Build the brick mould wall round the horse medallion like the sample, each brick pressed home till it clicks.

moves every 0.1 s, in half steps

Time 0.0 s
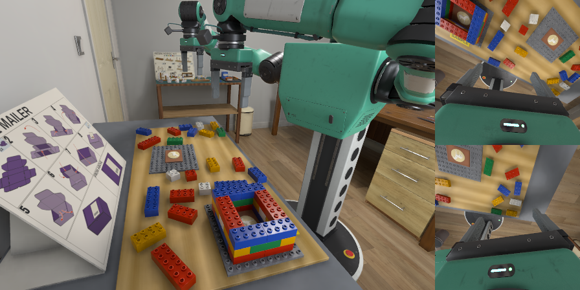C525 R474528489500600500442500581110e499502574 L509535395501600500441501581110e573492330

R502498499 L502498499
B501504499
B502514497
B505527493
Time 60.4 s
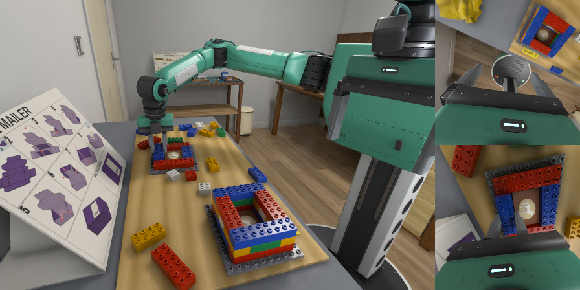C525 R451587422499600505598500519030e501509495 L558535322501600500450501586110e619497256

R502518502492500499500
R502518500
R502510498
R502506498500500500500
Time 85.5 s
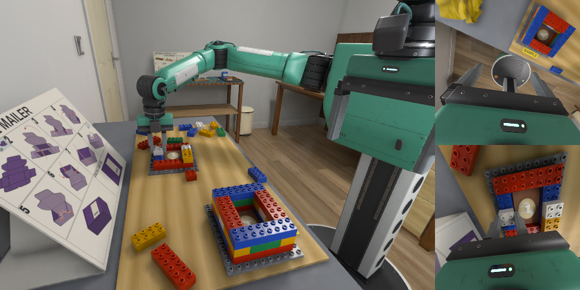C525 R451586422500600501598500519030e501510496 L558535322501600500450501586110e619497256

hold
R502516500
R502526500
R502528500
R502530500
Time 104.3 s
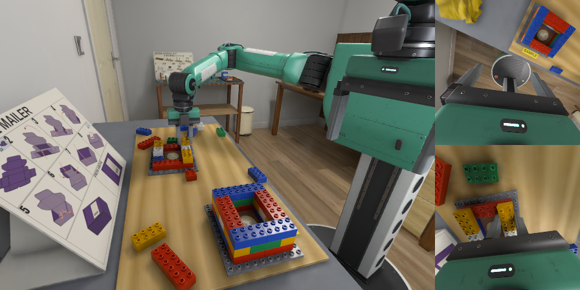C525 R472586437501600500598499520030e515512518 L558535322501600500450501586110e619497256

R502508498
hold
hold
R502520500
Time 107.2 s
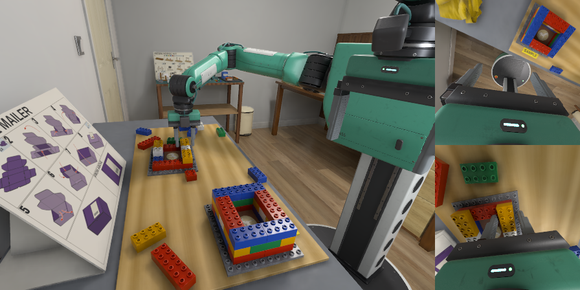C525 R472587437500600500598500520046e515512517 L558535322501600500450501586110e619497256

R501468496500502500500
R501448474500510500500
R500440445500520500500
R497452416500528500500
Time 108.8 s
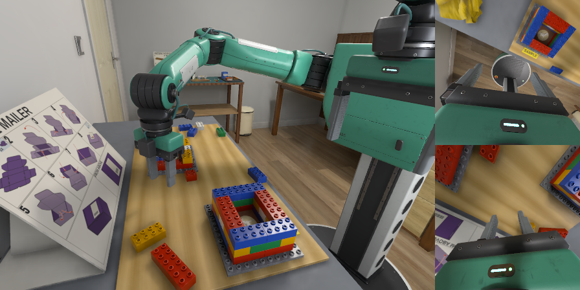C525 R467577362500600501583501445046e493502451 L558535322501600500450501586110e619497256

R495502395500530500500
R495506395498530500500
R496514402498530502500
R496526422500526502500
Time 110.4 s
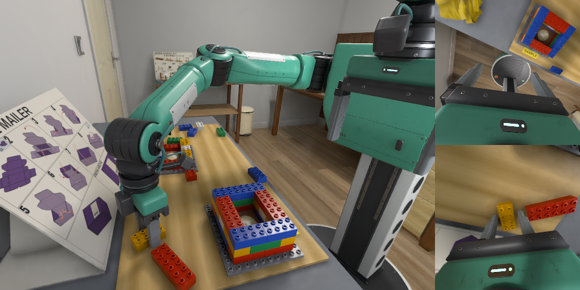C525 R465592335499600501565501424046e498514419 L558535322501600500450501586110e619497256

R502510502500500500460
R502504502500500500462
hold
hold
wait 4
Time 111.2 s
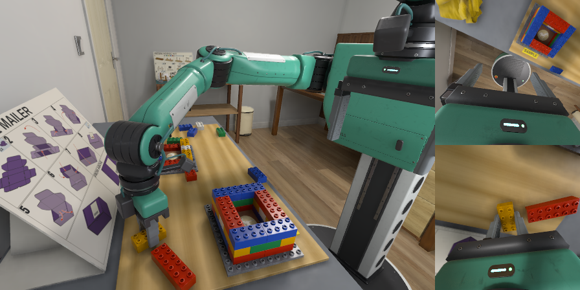C525 R465593335500600500565501424030e498515419 L558535322501600500450501586110e619497256

R502486502
R501468508500498500500e500480498
R497444528500486500500
R495434552500472500500
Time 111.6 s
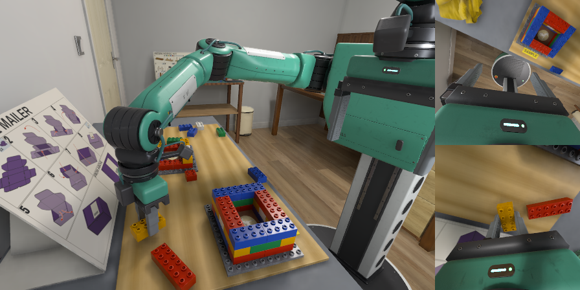C525 R465585339499600501570501428030e497510422 L558535322501600500450501586110e619496256

R488446575500464500500
R486464589500462500500
R484476599500462498500
R484482599500462498500
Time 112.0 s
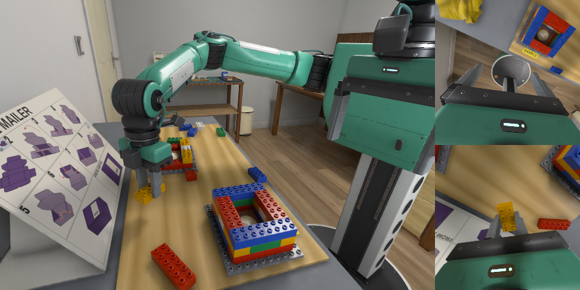C525 R461578357500600500587500450030e494504440 L558535322501600500450501586110e619496256

R484486601500462500500
R484486599500462500500
R485486601502462500500
R484486599502462500500e508492581
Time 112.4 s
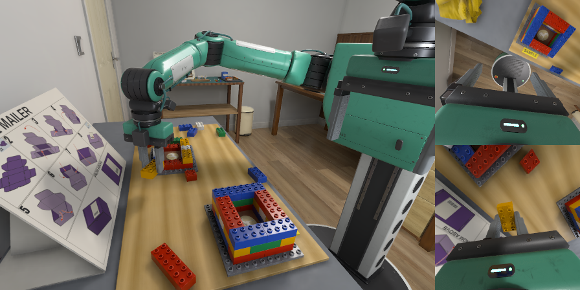C525 R458576375499600500596501473030e493503460 L558535322501600500450501586110e619497256

R484486599500462498500
R484486597500462498500
R484490599500462500500
R487496595502462500500
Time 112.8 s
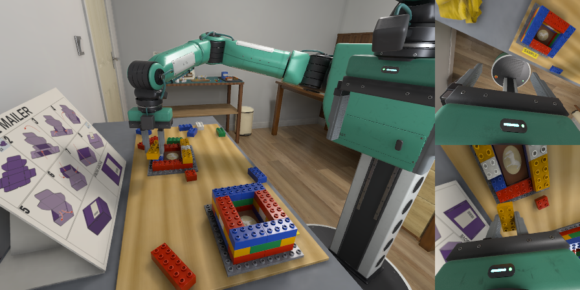C525 R454574399500600500600500505030e496503478 L558535322501600500450501586110e619497256

R490512577502468500500
R492524553500476500500
R497528528500486500500
R500522510
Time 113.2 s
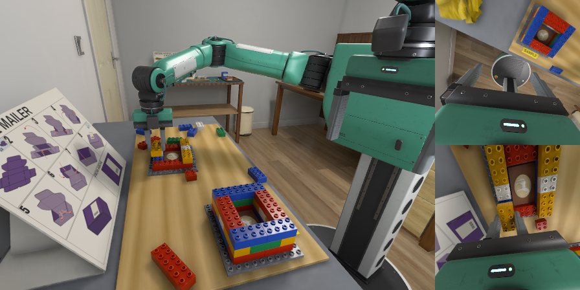C525 R453579409500600501598500520030e498507488 L558535322501600500450501586110e619497256

R502512500
hold
R502498498
hold
R502500498
R502508498
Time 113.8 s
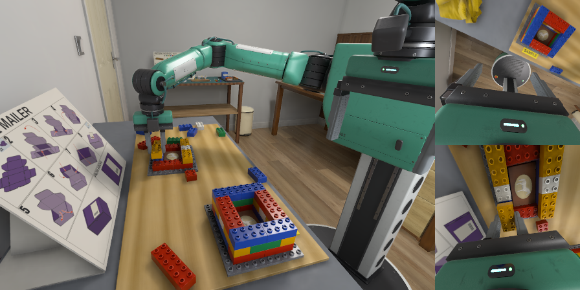C525 R453580409500600501598500519030e498507488 L558535322501600500450501586110e619497256

R502518500
R502522502e496506491
R502520502e497504493
R502516502e497504493
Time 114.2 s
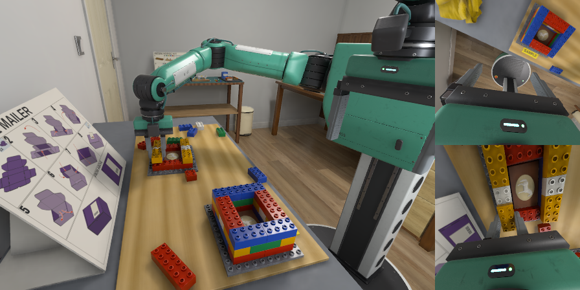C525 R453585409500600501598500519030e498508487 L558535322501600500450501586110e619497256

R502514500
R502508500
hold
hold
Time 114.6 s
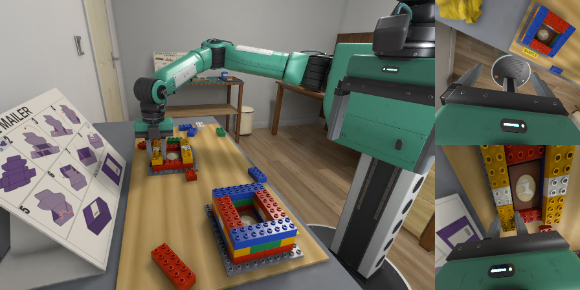C525 R453586409499600501598500519030e498509487 L558535322501600500450501586110e619497256

R502520500
R502534500
R502540500
R502542500
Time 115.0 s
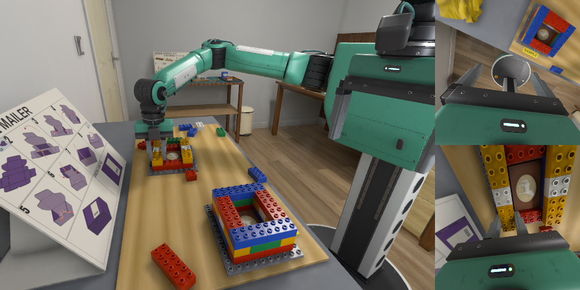C525 R453587409499600501598501519030e498509487 L558535322501600500450501586110e619497256

hold
R502540500
R504524501
R504506503
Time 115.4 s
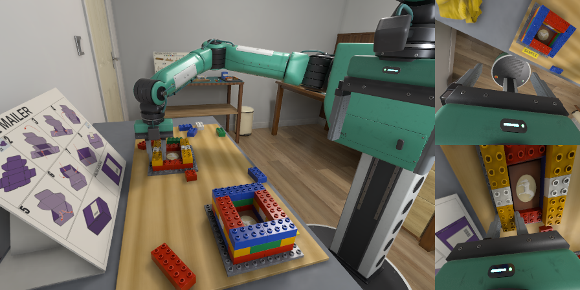C525 R453587409500600501598500519030e498510486 L558535322501600500450501586110e619497256

R504502503
hold
R504502501
hold
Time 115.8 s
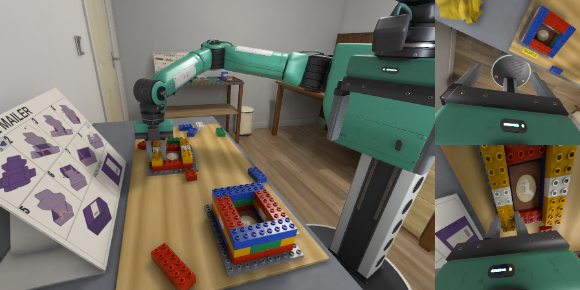C525 R452587409500600501598500519030e498510487 L558535322501600500450501586110e619497256

R504502501500500500516
hold
hold
hold
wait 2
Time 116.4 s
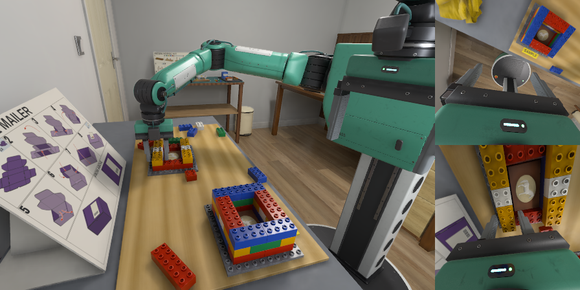C525 R453587409500600501598500519046e498510487 L558535322501600500450501586110e619497256

R502484500
R506466503
R518446522
R534440547
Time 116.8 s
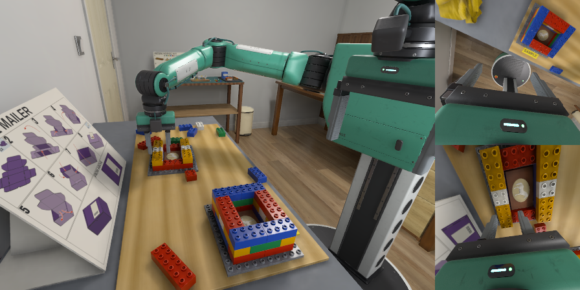C525 R455580412500600501598500519046e499508490 L558535322501600500450501586110e619497256

R550456570e535488574
R560478584500498500500e545500588
R565494591e552512593
R565500591
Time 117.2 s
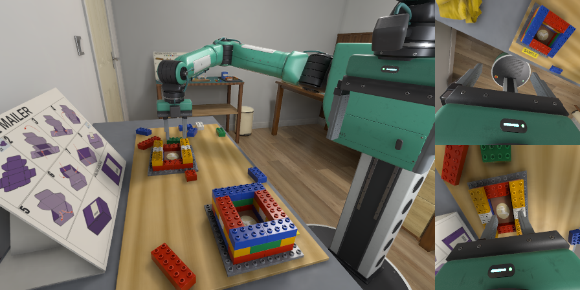C525 R467575430499600500598501520046e509507509 L558535322501600500450501586110e619496256

R565504591
R565504591
R563502589
R565502589
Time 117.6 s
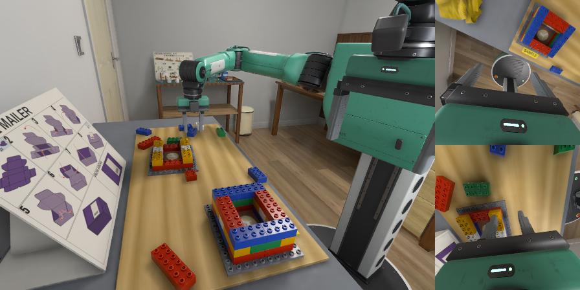C525 R479577446500600500598500520046e524515528 L558535322501600500450501586110e619496256

R565502589
R563504589
R563504589e599552559
R563504589e606558554
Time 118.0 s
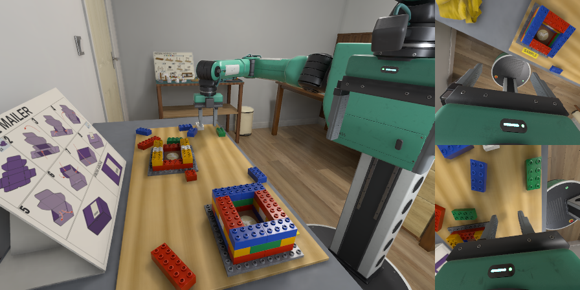C525 R494578468500600500598500520046e544525542 L558535322501600500450501586110e619497256

R565506589e608560542
R560512582e606552534
R549524566
R534534547
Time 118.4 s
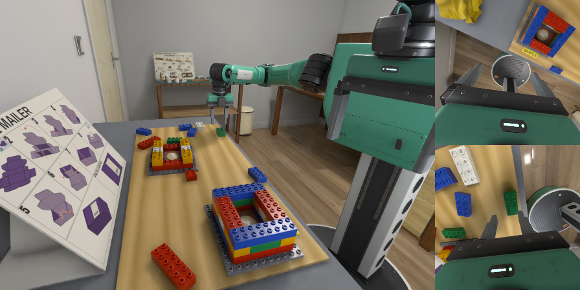C525 R505582483500600500598500520046e567537550 L558535322501600500450501586110e619497256

R520534524
R509524508500498500500
R502512500
hold
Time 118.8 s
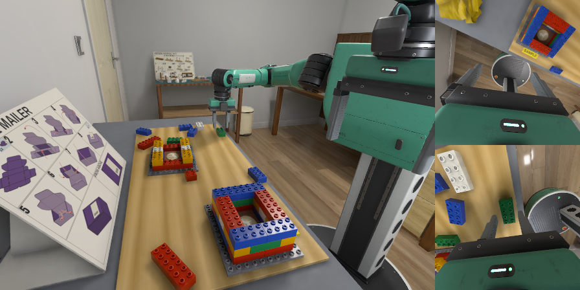C525 R506587486500600500598500521046e572537551 L558535322501600500450501586110e619497256

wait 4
R500496498
hold
R502498498
hold
hold
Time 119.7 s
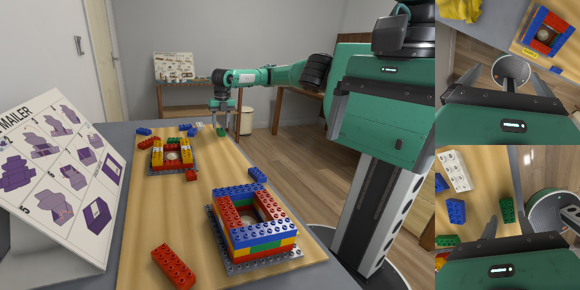C525 R506587485500600500598500521046e572537551 L558535322501600500450501586110e619497256

R504506503500502500500
R505514505
R505520505500502500500e506506501
R506524501e504506501
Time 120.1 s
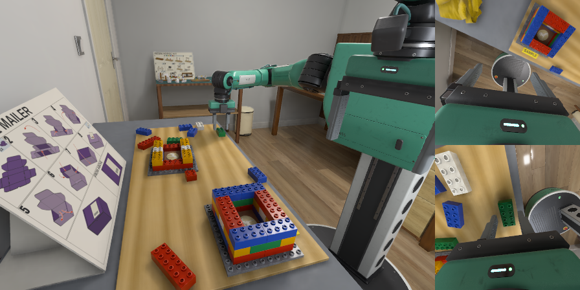C525 R507590486500600500598500520046e573538551 L558535322501600500450501586110e619497256

R502522500e500502500
R502516500500500500460e498498500
R502508498500500500460
R502504498500500500466
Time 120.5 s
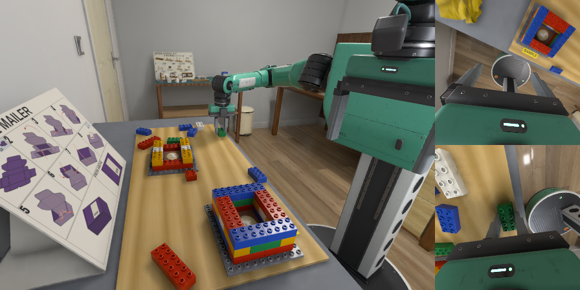C525 R507593486501600500598499520030e573538551 L558535322501600500450501586110e619497256

hold
hold
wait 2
R502488498
R501470496500502500500
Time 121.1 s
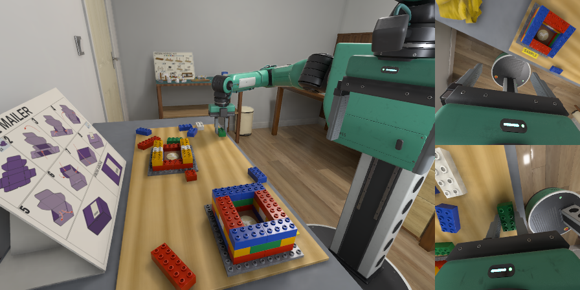C525 R507593486501600500598499520030e573538551 L558535322501600500450501586110e619497256

R494456491502514500500
R487450483502526502500
R477454471502534500500e449490491
R470464464502536500500
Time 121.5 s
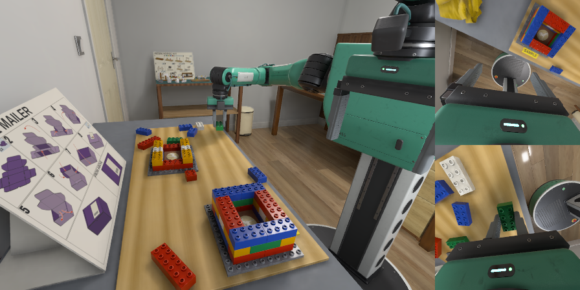C525 R504584483500600501600500504030e567536550 L558535322501600500450501586110e619497256

R464474461502536500500
R463480461502538500500
R461484456502538500500
R461486456502536500500
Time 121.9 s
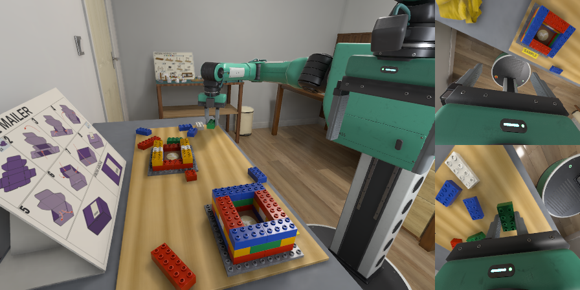C525 R495579474501600503597500476030e552530546 L558535322501600500450501586110e619497256

R461488456502536500500
R461488456500536500500
R461490456500536500500
R461488456502538500500
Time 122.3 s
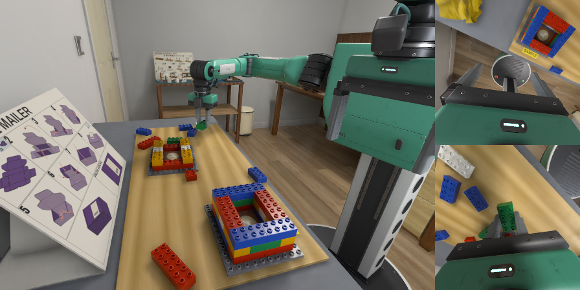C525 R486577465502600503588499452030e539523539 L558535322501600500450501586110e619497256

R461488456502538500500
R461488456500536500500
R461490458500536500500
R461488456502536498500e447468454
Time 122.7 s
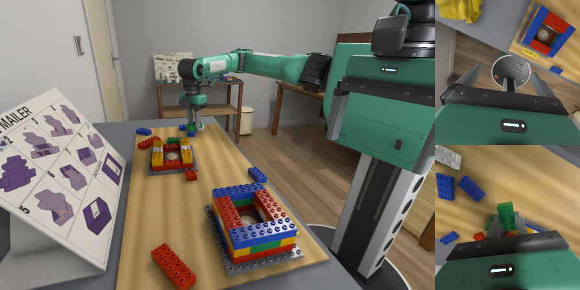C525 R478576456504600503571500430030e528517531 L558535322501600500450501586110e619497256

R462488454502536498500e448464450
R462488454500536500500e456468453
R461490456500538500500
R461492456500538498500
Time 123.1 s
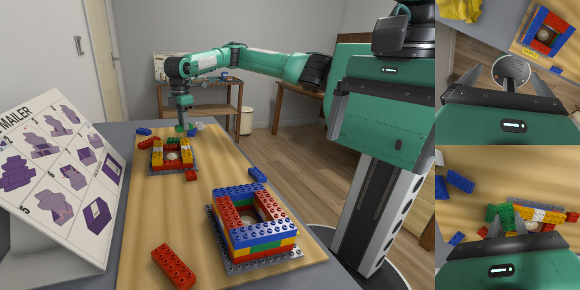C525 R470574448506600503553500415030e518511521 L558535322501600500450501586110e619497256

R463498457502536498500
R465504459502534500500
R472514466500530500500
R482520476500522500500
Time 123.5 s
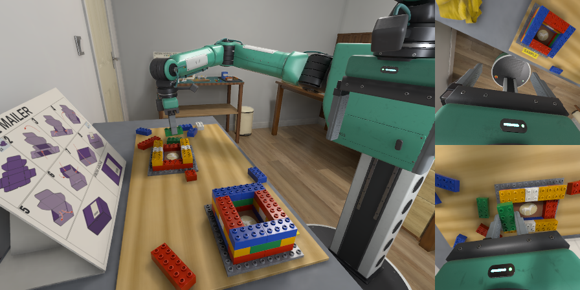C525 R461575438508600502526500404030e511508512 L558535322501600500450501586110e619497256

R492524488500512500500
R499520496
R502510500
hold
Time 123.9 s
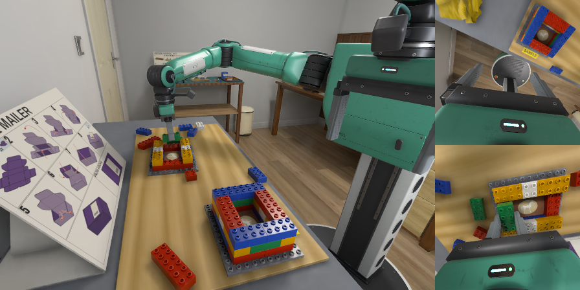C525 R460580437508600502521500402030e509509510 L558535322501600500450501586110e619497256

hold
R501486506500502500500
R500480510
R500492510500502500500
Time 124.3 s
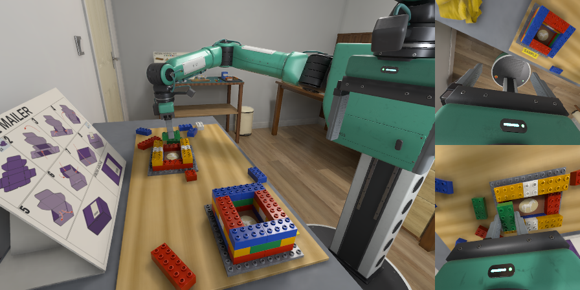C525 R459578438508600502520500402030e510509511 L558535322501600500450501586110e619497256

R503510507
R502512502
hold
hold
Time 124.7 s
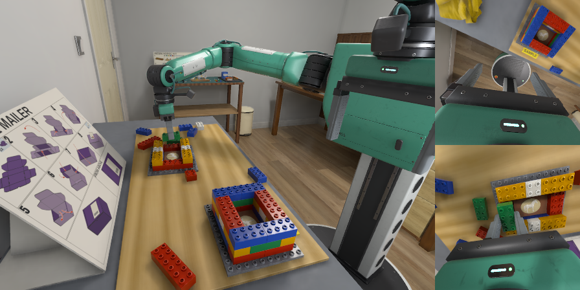C525 R459579439509600502520500402030e510509511 L558535322501600500450501586110e619497256

hold
hold
R504506499
R502512498
R500512500
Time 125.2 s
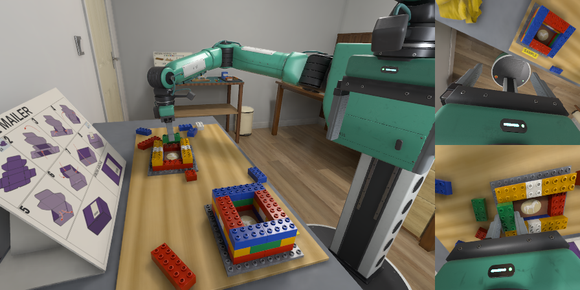C525 R459581439508600502520500402030e510510511 L558535322501600500450501586110e619497256

R498508500500500502500
R500512498498500510500e503500505
R504516499497500518500e510500514
R504518501497500514500
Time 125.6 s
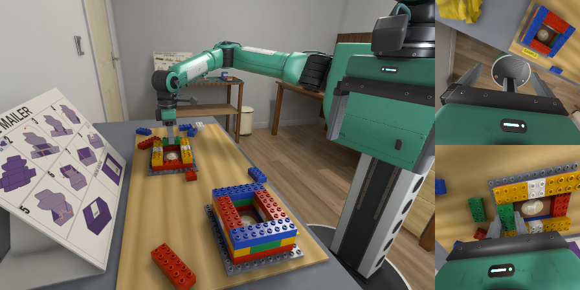C525 R459585439500600500520500402030e511510512 L558535322501600500450501586110e619496256

R504518501
R502512498
hold
hold
R502520500
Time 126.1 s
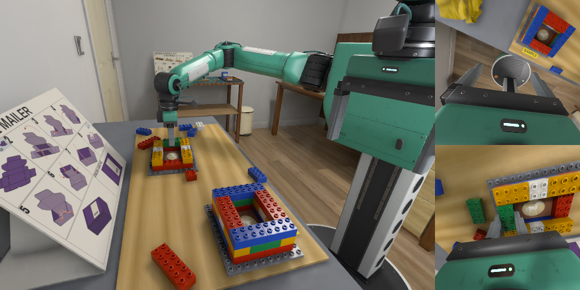C525 R459586439500600500520500402030e511511513 L558535322501600500450501586110e619496256

R502532500
R502538500
R502540500
R502542500
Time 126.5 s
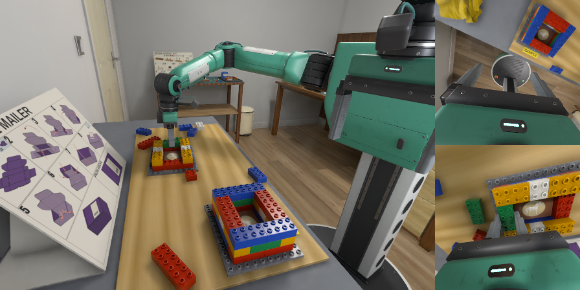C525 R459587439499600500520500402030e511511512 L559535322501600500450501586110e619497256

R502540500
R502522500
R504506503
R504502501
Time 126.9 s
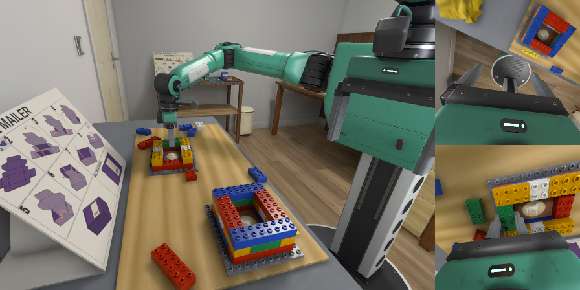C525 R459587439499600500520500402030e511511513 L558536322501600500450501586110e619497256

hold
R504502501
hold
R504502501500500500516
